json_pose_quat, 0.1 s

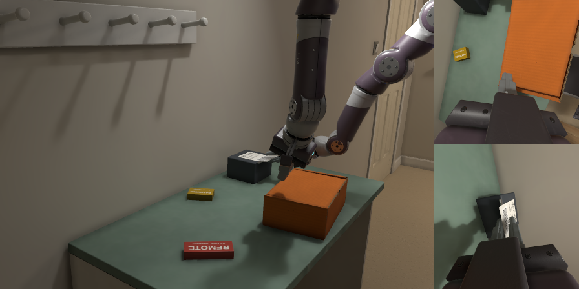R 658 -157 87, 92 19 -34, 35 1 94, 14. L 482 104 140, 37 -33 -87, -93 -13 -34, 0. Base. Camera 55 984 487, 56 -78 -27, -81 -59 2
{"right": {"position": [0.658, -0.157, 0.087], "rotation": [0.346, 0.536, 0.620, 0.456], "gripper": 0.014}, "left": {"position": [0.482, 0.104, 0.140], "rotation": [0.004, -0.705, 0.661, -0.256], "gripper": 0.000}, "base": [0.000, 0.000, 0.000]}

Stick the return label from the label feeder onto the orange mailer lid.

{"right": {"position": [0.657, -0.157, 0.086], "gripper": 0.000}, "left": {"position": [0.482, 0.103, 0.140], "rotation": [0.006, -0.706, 0.660, -0.256]}}
